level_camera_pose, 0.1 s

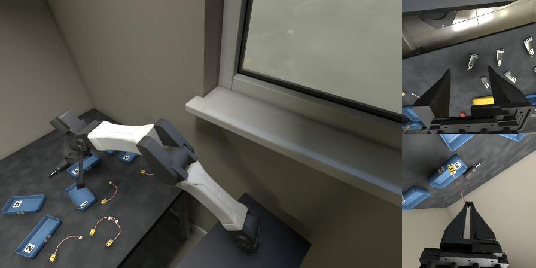R -460 561 457, -66 60 44, -75 -53 -41, 7. L -459 581 -93, -1 100 2, -70 1 -72, 75. Camera 1510, 0 70 72, 100 0 0
R385640364434560544425447459007 L385645227499600502430501428075

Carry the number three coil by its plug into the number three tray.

R376640367430554547430437468004 L385645227499600502431501428075
